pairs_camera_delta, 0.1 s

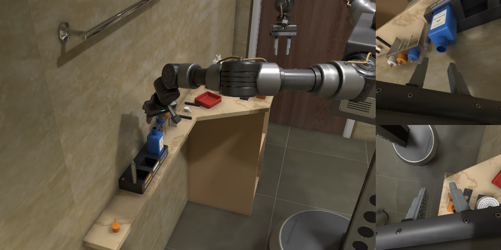R 426 -333 1668, 1 94 33, -100 2 -4, 42. L -126 -24 1385, -27 45 85, -86 27 -42, 38. Base. Camera 1743, 0 -84 -55

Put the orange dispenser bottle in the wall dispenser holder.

R: position x=-7 y=+7 z=+44 rotation rx=-4.5 ry=+16.2 rz=+11.8 | L: position x=+1 y=+0 z=-1 rotation rx=+0.0 ry=+0.0 rz=-0.1 | base forward=+0 left=+0 turn_left=+0.0
